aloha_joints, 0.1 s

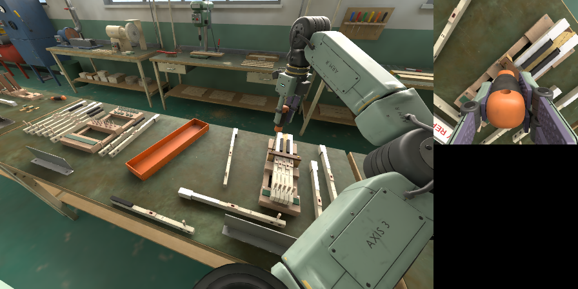R joints 43 110 -73 75 -74 110 -8, 776 -22 241, 0 0 -100, 73 -69 0, 31. Torso joints 601. Base. Camera 235 29 539, 71 26 -66, 34 -94 0
[0.751, 1.920, -1.278, 1.317, -1.284, 1.924, -0.145, 0.26, 0.601, 0.000, 0.000, 0.000]

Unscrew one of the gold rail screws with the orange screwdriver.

[0.751, 1.907, -1.268, 1.328, -1.294, 1.930, -0.676, 0.18, 0.602, 0.000, 0.000, 0.000]
